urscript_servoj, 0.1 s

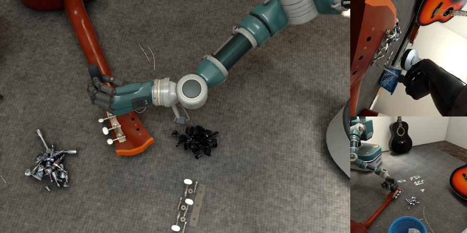R joints 20 53 -36 73 141 45 -149, 594 -570 143, 23 -94 -24, 97 22 7, 18, tips 4 28 123, 21 60 125, 4 63 126, -12 64 123, -26 59 109. Torso joints 9. Camera 823 -87 1004, -34 -33 -88, -80 60 8
servoj([0.3430, 0.9220, -0.6299, 1.2717, 2.4534, 0.7875, -2.6052])
rq_move(206)
set_thumb([0.004, 0.028, 0.123])
set_index([0.021, 0.060, 0.125])
set_middle([0.004, 0.063, 0.126])
set_ring([-0.012, 0.064, 0.123])
set_little([-0.026, 0.059, 0.109])
set_torso([0.009])

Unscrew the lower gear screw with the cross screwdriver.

servoj([0.2737, 0.9809, -0.6226, 1.2804, 2.2696, 0.6368, -2.4030])
rq_move(245)
set_thumb([0.010, 0.051, 0.116])
set_index([0.020, 0.051, 0.122])
set_middle([0.005, 0.056, 0.124])
set_ring([-0.013, 0.061, 0.122])
set_little([-0.027, 0.059, 0.109])
